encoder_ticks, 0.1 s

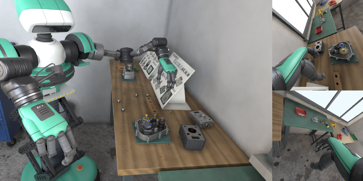R joints 66 48 -26 98 55 -96 20, 578 -299 223, -1 1 -100, 100 7 -1, 58, tips 15 10 125, 24 83 125, 6 84 126, -10 40 66, -22 39 59. L joints 70 63 -37 96 80 -81 2, 557 323 209, 0 -2 -100, -92 39 0, 68, tips 15 -5 124, 24 -88 125, 7 -88 125, -10 -40 66, -21 -39 60. Torso joints 234. Base. Camera 911 -485 574, -49 76 -43, 81 58 10
2804,2595,1751,3158,2671,961,2277,58,15,10,125,24,83,125,6,84,126,-10,40,66,-22,39,59,2840,2770,1630,3142,2953,1127,2065,68,15,-5,124,24,-88,125,7,-88,125,-10,-40,66,-21,-39,60,234,0,0,2048

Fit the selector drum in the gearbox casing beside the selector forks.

done
